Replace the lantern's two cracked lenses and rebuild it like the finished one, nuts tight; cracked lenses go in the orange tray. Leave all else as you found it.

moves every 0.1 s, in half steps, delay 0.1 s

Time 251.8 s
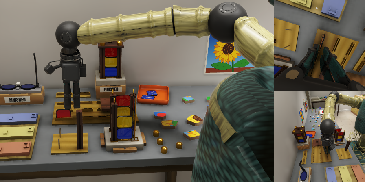C523 R450638544501600500486500599017e567562524

hold
R501512498
R501526498
R501528498
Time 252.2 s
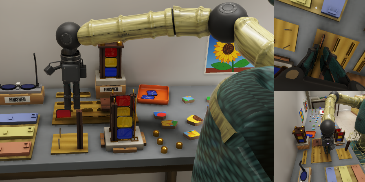C523 R450639543500600500486500599017e567563524

R501522498
hold
R500502500
R499500502499500502483
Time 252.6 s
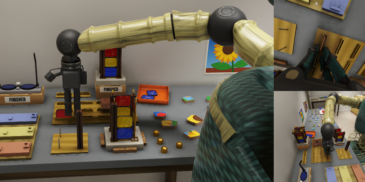C523 R450644543500600500486500599017e567565525

hold
hold
hold
hold
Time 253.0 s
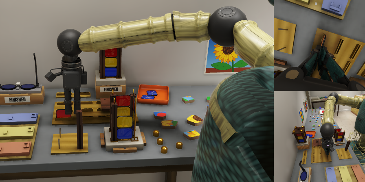C523 R450644544500600499486500599003e567565525

hold
R501478498
R501454498
R507428495
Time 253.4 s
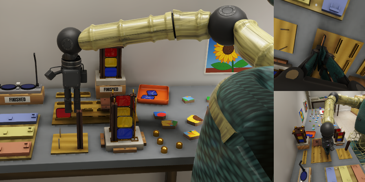C523 R450641543500600500486500599003e568565525

R517416488
R531412477
R546416469e549432495
R557426461e557434497
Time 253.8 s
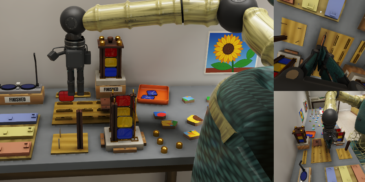C523 R455623540499600500486500599003e573555524

R564432456e564442501
R569440451e568450502
R573446451e572452500
R575452448e572456498
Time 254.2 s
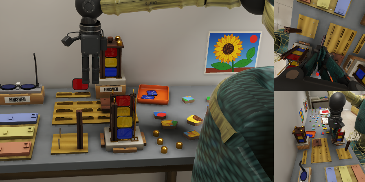C523 R469609530499600500486499599003e587541523

R577456444e572460498
R578460445
R581464444
R581474444
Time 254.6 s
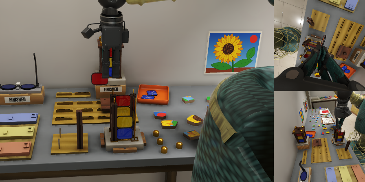C523 R486599518499600501486499599003e604532522

R579488443
R565514454
R548538466
R525546481
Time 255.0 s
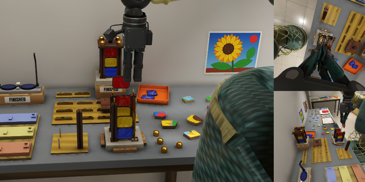C523 R501599507499600501486499599003e619526521

R507536495
R500522500
R500508500
hold
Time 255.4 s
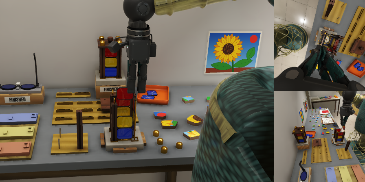C523 R503606506500600500486500599003e620529523

hold
R500510500
R501520503
R501522503
